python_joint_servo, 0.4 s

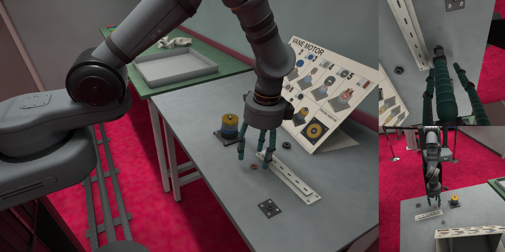R joints 7 8 45 104 -9 35 33, 578 -120 49, 0 0 -100, -85 -53 0, 70. Torso joints 833. Base. Camera 209 -477 535, 32 73 -60, 90 -43 -5
arm.servo_j([0.131, 0.137, 0.788, 1.822, -0.158, 0.619, 0.584])
arm.gripper.move(0.070)
torso.move(0.833)
base.move(0.000, 0.000, 0.000)

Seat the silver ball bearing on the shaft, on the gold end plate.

arm.servo_j([0.128, 0.142, 0.865, 1.806, -0.139, 0.549, 0.600])
arm.gripper.move(0.036)
